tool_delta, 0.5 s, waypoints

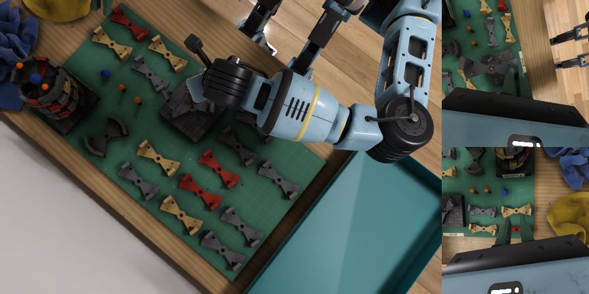R -285 919 502, -20 90 -38, -88 0 47, 18. L -31 873 311, -18 91 38, 91 2 41, 7. Base. Camera 1080, -1 98 18, 100 1 0

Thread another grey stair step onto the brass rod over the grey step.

R500500500 L452502602500501499493 B499500500
